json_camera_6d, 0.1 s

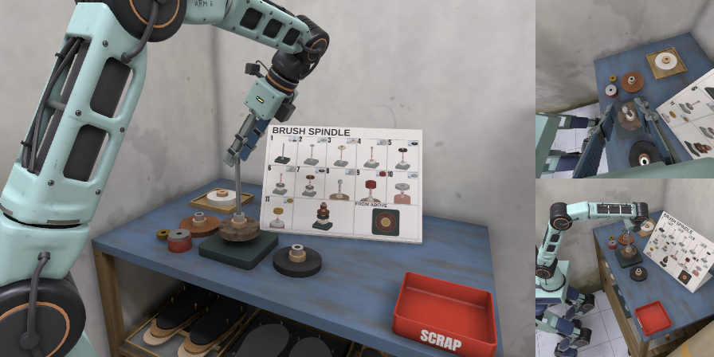R -64 -56 804, -48 71 52, 48 -28 83, 42. Base. Camera 443, 0 -95 -31
{"arm": {"position": [-0.064, -0.056, 0.804], "rotation": [-0.735, -0.645, 0.210, 0.482, -0.278, 0.831], "gripper": 0.042}, "base": [0.000, 0.000, 0.000]}

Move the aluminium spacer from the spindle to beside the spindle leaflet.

{"arm": {"position": [-0.064, -0.029, 0.812], "rotation": [-0.735, -0.644, 0.212, 0.483, -0.278, 0.830], "gripper": 0.042}, "base": [0.000, 0.000, 0.000]}
